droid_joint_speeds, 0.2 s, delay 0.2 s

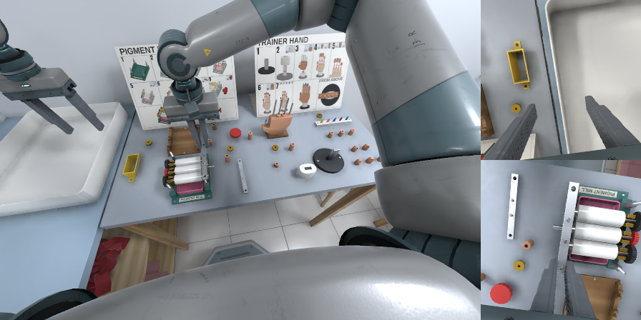R joints 112 10 -106 109 -73 73 -86, 488 43 102, 0 0 -100, 2 100 0, 13. L joints 111 60 -102 101 -79 93 -140, 583 399 147, 1 0 -100, 2 100 0, 80. Torso joints 606. Camera 127 -11 500, 56 -11 -82, -19 -98 0

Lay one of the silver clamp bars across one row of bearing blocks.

[-0.01, -0.01, 0.00, 0.00, -0.01, 0.00, 0.01, 1.00, 0.00, 0.00, 0.00, 0.00, 0.00, 0.00, -0.01, 0.38, 0.000]
